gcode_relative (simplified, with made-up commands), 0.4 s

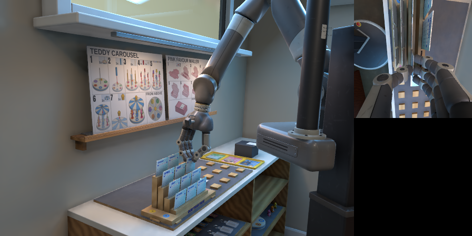R 373 298 170, 3 16 -99, 79 61 12, 0, tips 0 -11 175, 30 9 178, 0 10 177, -30 10 178. Base. Camera -671 697 478, 94 -30 -14, -30 -95 3

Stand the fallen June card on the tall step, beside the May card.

G91 G1 X-3.7 Y4.9 Z-5.9 A-3.8 B-3.4 C0.1 S0.0
